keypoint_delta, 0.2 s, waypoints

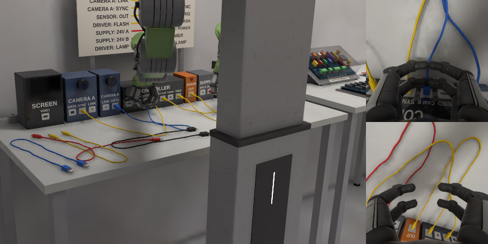R 173 477 1874, -1 100 0, -48 0 -88, 40, tips 18 -28 131, 18 28 130, -18 28 131, -18 -28 131. L -138 519 1812, 2 100 4, -81 4 -58, 0, tips 18 9 132, 18 -5 132, -18 -7 130, -18 9 130. Base. Camera 551, 1 30 95, 100 -2 0

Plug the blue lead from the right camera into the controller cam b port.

R500500500502500504498500496t500500500i500500500m500500500r500500500 L500500499t500502496i500500494m500499497r500501497 B500500500
